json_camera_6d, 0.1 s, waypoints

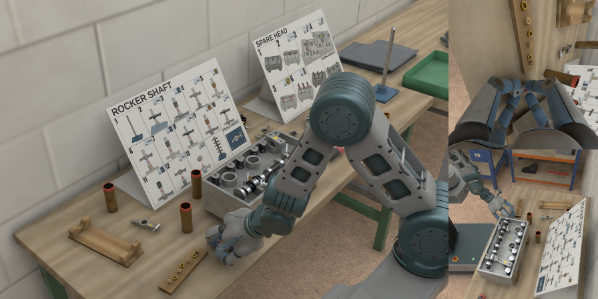R -6 228 1210, -46 39 80, 9 -88 47, 19, tips 0 -20 159, 17 0 158, 0 18 157, -23 0 159. Base. Camera 908, -1 -82 -57
{"arm": {"position": [-0.006, 0.228, 1.210], "rotation": [-0.886, -0.283, -0.367, 0.085, -0.878, 0.472], "gripper": 0.019, "thumb": [0.000, -0.020, 0.159], "index": [0.017, 0.000, 0.158], "middle": [0.000, 0.018, 0.157], "ring": [-0.023, 0.000, 0.159]}, "base": [0.000, 0.000, 0.000]}

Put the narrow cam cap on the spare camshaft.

{"arm": {"position": [-0.005, 0.228, 1.210], "rotation": [-0.888, -0.279, -0.366, 0.082, -0.878, 0.471], "gripper": 0.000, "thumb": [0.000, -0.006, 0.150], "index": [0.001, 0.000, 0.147], "middle": [0.000, 0.002, 0.146], "ring": [0.000, 0.000, 0.146]}, "base": [0.000, 0.000, 0.001]}
